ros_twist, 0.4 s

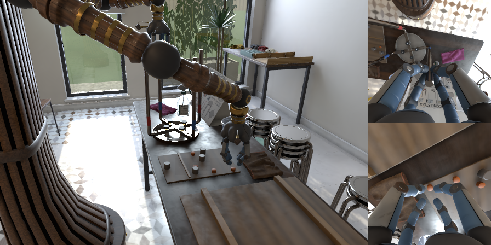R 784 -275 65, 0 0 -100, -34 94 0, 37, tips 0 -29 179, 28 0 179, 0 28 179, -28 0 179. L 571 314 424, 0 0 -100, -82 57 0, 14, tips 0 16 179, 17 0 179, 1 -17 180, -17 0 180. Base. Camera 301 -1199 685, 24 88 -40, 96 -26 1

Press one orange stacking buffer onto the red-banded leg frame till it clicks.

right_twist: {linear: {x: 0.001, y: 0.001, z: -0.007}, angular: {x: 0.00, y: 0.00, z: 0.00}}
right_gripper: {position: 0.024}
right_thumb: {thumb_x: 0.000, thumb_y: 0.004, thumb_z: 0.000}
right_index: {index_x: 0.000, index_y: 0.000, index_z: -0.001}
right_middle: {middle_x: 0.000, middle_y: -0.001, middle_z: -0.001}
right_ring: {ring_x: 0.002, ring_y: 0.000, ring_z: -0.001}
left_twist: {linear: {x: 0.000, y: 0.000, z: 0.000}, angular: {x: 0.00, y: 0.00, z: 0.00}}
left_gripper: {position: 0.000}
left_thumb: {thumb_x: 0.000, thumb_y: 0.000, thumb_z: 0.000}
left_index: {index_x: 0.000, index_y: 0.000, index_z: 0.000}
left_middle: {middle_x: 0.000, middle_y: 0.000, middle_z: 0.000}
left_ring: {ring_x: 0.000, ring_y: 0.000, ring_z: 0.000}
cmd_vel: {linear: {x: 0.000, y: 0.000}, angular: {z: 0.000}}
